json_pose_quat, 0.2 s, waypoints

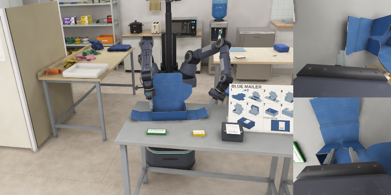R 589 -131 84, 1 10 -99, -100 -1 -1, 45. L 534 293 53, 0 -47 -88, 0 -88 47, 0. Base. Camera 2391 0 912, -92 -8 -39, -7 100 -5
{"right": {"position": [0.589, -0.131, 0.084], "rotation": [0.039, -0.709, 0.703, 0.033], "gripper": 0.045}, "left": {"position": [0.534, 0.293, 0.053], "rotation": [0.242, 0.970, 0.000, 0.001], "gripper": 0.000}, "base": [0.000, 0.000, 0.000]}

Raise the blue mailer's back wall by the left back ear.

{"right": {"position": [0.586, -0.128, 0.070], "rotation": [0.036, -0.709, 0.703, 0.037], "gripper": 0.048}, "left": {"position": [0.533, 0.296, 0.031], "rotation": [0.241, 0.970, 0.004, 0.000]}}
